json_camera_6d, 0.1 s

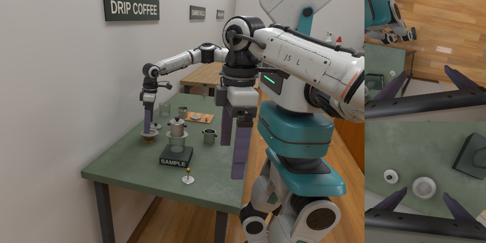R -161 16 1170, -10 92 39, 1 39 -92, 122. L 110 76 553, -1 92 39, 1 39 -92, 128. Base. Camera 564, 2 -92 -40
{"right": {"position": [-0.161, 0.016, 1.170], "rotation": [0.995, 0.084, 0.051, 0.014, 0.394, -0.919], "gripper": 0.122}, "left": {"position": [0.110, 0.076, 0.553], "rotation": [1.000, 0.009, 0.016, 0.011, 0.394, -0.919], "gripper": 0.128}, "base": [0.000, 0.000, 0.000]}

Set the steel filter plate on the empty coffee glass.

{"right": {"position": [-0.161, 0.019, 1.171], "rotation": [0.995, 0.084, 0.051, 0.014, 0.394, -0.919], "gripper": 0.122}, "left": {"position": [0.110, 0.075, 0.554], "rotation": [1.000, 0.010, 0.016, 0.011, 0.393, -0.919], "gripper": 0.128}, "base": [0.000, 0.000, 0.000]}
